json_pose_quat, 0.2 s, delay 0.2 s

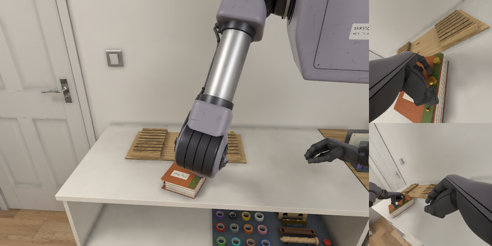R 212 -16 194, -19 83 -53, 92 34 20, 4, tips 15 37 125, 21 57 125, 5 57 125, -12 57 122, -30 58 110. L 215 368 57, 0 0 -100, -90 -43 0, 18, tips 16 -23 108, 23 -70 110, 5 -43 74, -11 -40 66, -27 -38 59. Base. Camera -559 207 690, 85 24 -46, 26 -97 -2
{"right": {"position": [0.212, -0.016, 0.194], "rotation": [0.343, -0.461, -0.742, -0.346], "gripper": 0.004, "thumb": [0.015, 0.037, 0.125], "index": [0.021, 0.057, 0.125], "middle": [0.005, 0.057, 0.125], "ring": [-0.012, 0.057, 0.122], "little": [-0.030, 0.058, 0.110]}, "left": {"position": [0.215, 0.368, 0.057], "rotation": [0.001, 0.845, -0.534, 0.001], "gripper": 0.018, "thumb": [0.016, -0.023, 0.108], "index": [0.023, -0.070, 0.110], "middle": [0.005, -0.043, 0.074], "ring": [-0.011, -0.040, 0.066], "little": [-0.027, -0.038, 0.059]}, "base": [0.000, 0.000, 0.000]}

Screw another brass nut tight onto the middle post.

{"right": {"position": [0.212, -0.017, 0.194], "middle": [0.005, 0.056, 0.125], "little": [-0.031, 0.058, 0.110]}, "left": {"position": [0.213, 0.367, 0.056], "rotation": [-0.002, 0.990, -0.140, 0.003], "gripper": 0.019, "index": [0.023, -0.070, 0.109]}}
